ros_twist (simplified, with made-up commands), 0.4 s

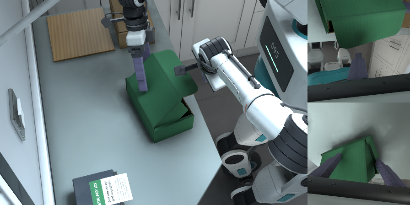R 483 -106 1019, -9 33 -94, -26 -92 -30, 110. L 310 -39 1062, -13 -45 -88, 30 -87 40, 0. Base. Camera 577 657 1931, -9 -58 -81, -99 15 0

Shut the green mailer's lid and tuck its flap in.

right_twist: {linear: {x: -0.002, y: 0.008, z: -0.014}, angular: {x: -0.31, y: -0.08, z: -0.01}}
right_gripper: {position: 0.110}
left_twist: {linear: {x: 0.031, y: 0.008, z: -0.046}, angular: {x: 0.01, y: -0.01, z: 0.00}}
left_gripper: {position: 0.000}
cmd_vel: {linear: {x: 0.000, y: 0.000}, angular: {z: 0.000}}
